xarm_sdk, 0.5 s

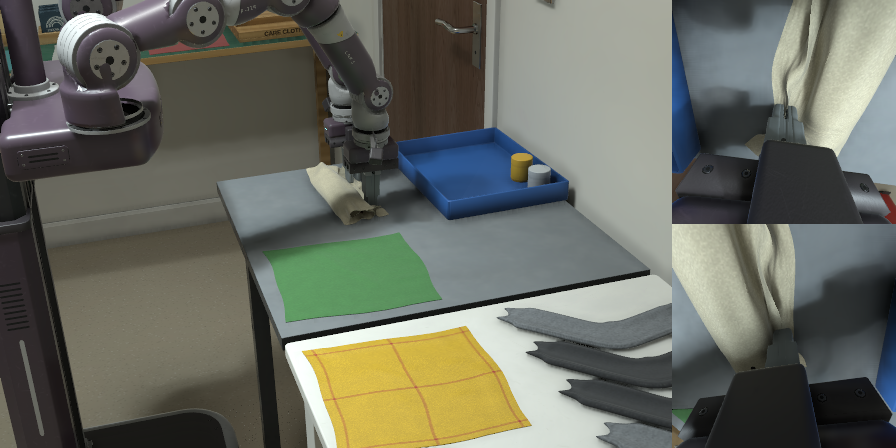R 524 -51 14, -2 3 -100, 100 0 -2, 0. L 527 87 14, 2 -4 -100, -100 0 -2, 3. Base. Camera 70 -1647 766, 21 88 -43, 97 -25 -5
right.set_servo_cartesian([523.8, -51.5, 13.9, -178.7, -2.0, 90.0])
right.set_gripper_position(0)
left.set_servo_cartesian([526.8, 87.0, 13.7, -178.9, -2.1, -89.9])
left.set_gripper_position(31)
base.move(0.0, 0.0, 0.0)

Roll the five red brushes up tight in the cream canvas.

right.set_servo_cartesian([523.0, -51.3, 11.0, -178.5, -2.1, 90.0])
left.set_servo_cartesian([520.7, 86.9, 10.7, -179.3, -2.2, -89.9])
left.set_gripper_position(0)
base.move(-0.1, 0.0, 0.0)
